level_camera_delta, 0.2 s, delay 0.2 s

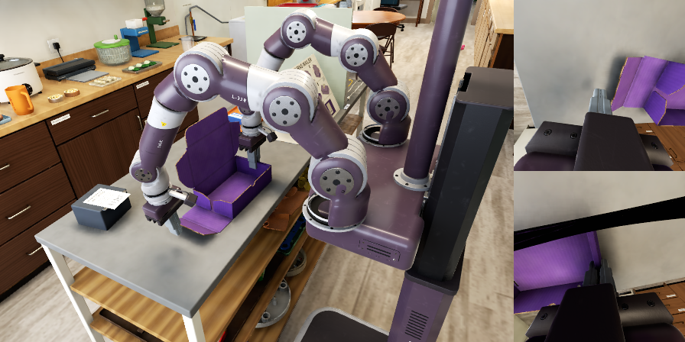R -36 616 1024, 2 100 2, 53 -2 85, 8. L -245 609 690, 9 99 14, 51 -17 84, 0. Base. Camera 673, -2 53 85, 100 5 0

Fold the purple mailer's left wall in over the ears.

R500500500500500500492 L506543514504502498504 B500500500
